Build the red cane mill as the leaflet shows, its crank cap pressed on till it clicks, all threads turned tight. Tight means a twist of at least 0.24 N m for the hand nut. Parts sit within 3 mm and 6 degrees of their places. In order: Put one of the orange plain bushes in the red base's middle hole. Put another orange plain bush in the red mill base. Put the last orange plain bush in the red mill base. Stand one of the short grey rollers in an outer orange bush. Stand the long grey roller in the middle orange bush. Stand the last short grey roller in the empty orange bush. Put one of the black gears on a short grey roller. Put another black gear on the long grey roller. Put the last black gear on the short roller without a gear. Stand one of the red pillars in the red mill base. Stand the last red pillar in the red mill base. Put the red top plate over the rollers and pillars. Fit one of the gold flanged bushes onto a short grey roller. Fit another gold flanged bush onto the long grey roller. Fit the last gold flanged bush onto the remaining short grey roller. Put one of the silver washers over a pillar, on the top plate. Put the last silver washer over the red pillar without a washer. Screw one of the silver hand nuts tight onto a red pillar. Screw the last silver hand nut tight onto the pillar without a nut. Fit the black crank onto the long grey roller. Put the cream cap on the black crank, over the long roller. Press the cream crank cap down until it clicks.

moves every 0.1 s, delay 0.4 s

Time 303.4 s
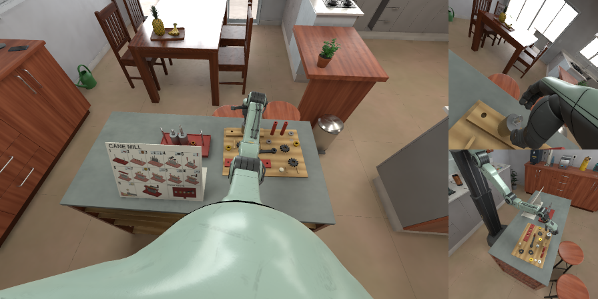C556 R532689434500600499504501600059t520517648i531595650m509595650r486548579e520629319 E511556

R500500500
hold
hold
R500505500
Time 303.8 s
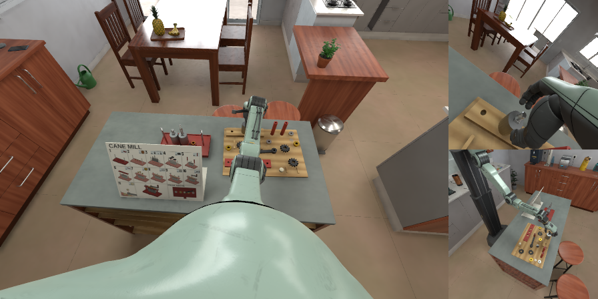C556 R533692434500600500504500600059t520517648i531595650m509595650r486548579e520629319 E511556

R500511500
R500515499
R500516500
R500514500
R500510500
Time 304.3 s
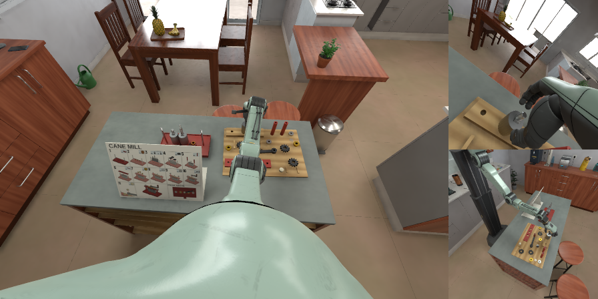C556 R533694434500600500504500600059t520517648i531595650m509595650r486548579e520629320 E511556

hold
R500502499
hold
R500500500
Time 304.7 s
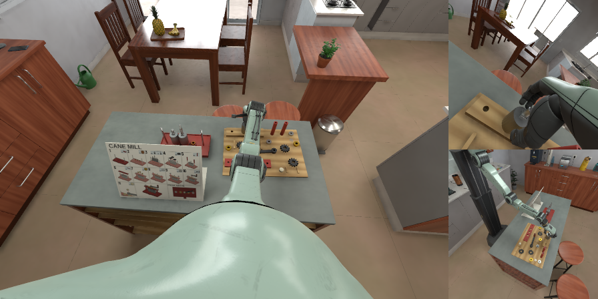C556 R533700434500600500504500600059t520517648i531595650m509595650r486548579e520628321 E511556

Rt500502500i500498500m500498500
Rt500505500i500495500m500495500
Ri500495500m500495500
Rt500504500i500495500m500495500
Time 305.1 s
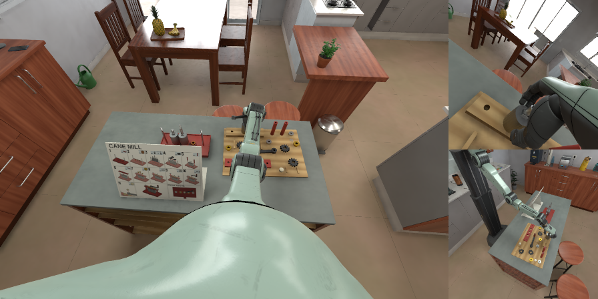C556 R533701434500600500504500600059t520517648i531595650m509595650r486548579e520628321 E511556

Rt500504500i500495500m500495500
Ri500495500m500495500
Rt499504500i500495500m500495500
Rt499498500i500499500m500498500
Rt501514498i499494499m499494498r500501499
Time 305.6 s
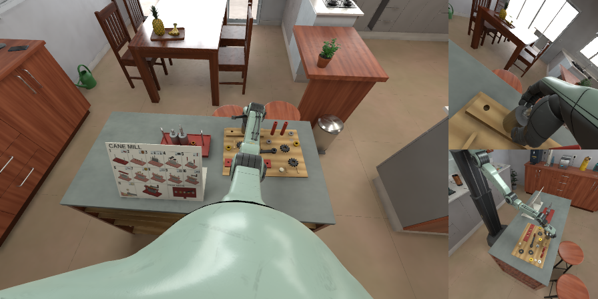C556 R533701434500600500504500600049t520522649i531590650m509590650r486548579e520628321 E511556

Rt503529493i498487497m499487495r500500497
Rt504540487i498481495m499482493r500500496
hold
Rt503539487i498479494m499480493r500500497
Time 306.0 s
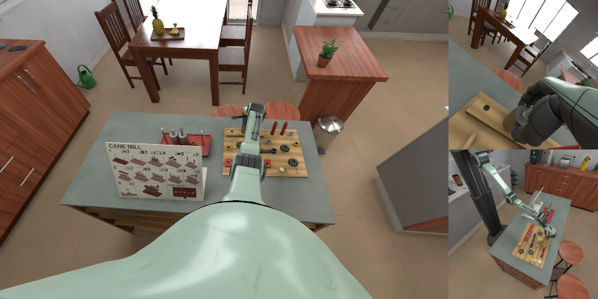C556 R533701434500600500504500600044t519523649i531586650m509585650r486548579e520628321 E511556

Rr500500497
Rr500501497
Rr500501497
hold
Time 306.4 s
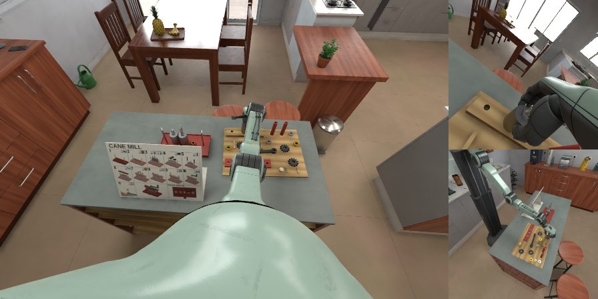C556 R533701434500600500504500600039t520527648i531585650m508584649r486548575e520628321 E511556

R500497500r500501497
R500492500
R498485501
R496476504r500501498
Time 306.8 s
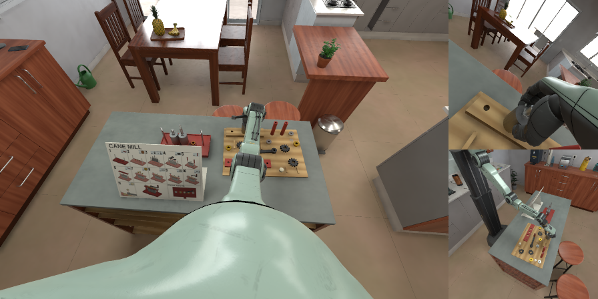C556 R533701434500600500504500600039t520527648i531585650m508584650r486549571e520628321 E511556

R488471508
R476468513
R465469515500501500500
R458472514
